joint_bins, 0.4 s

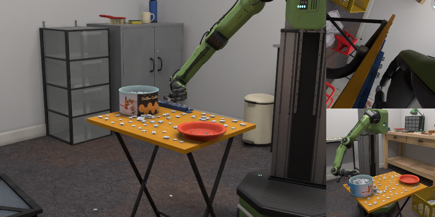R joints -28 45 35 87 -46, 235 -536 39, 96 -26 -10, 26 96 3, 3, tips 18 33 107, 18 59 108, 7 44 67, -10 42 59. Torso joints 595. Base. Camera 1870 223 444, -87 -42 -24, -43 90 1

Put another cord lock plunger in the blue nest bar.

130 126 126 125 128 0 128 128 128 128 128 128 128 128 128 128 128 128 128 128 128 128
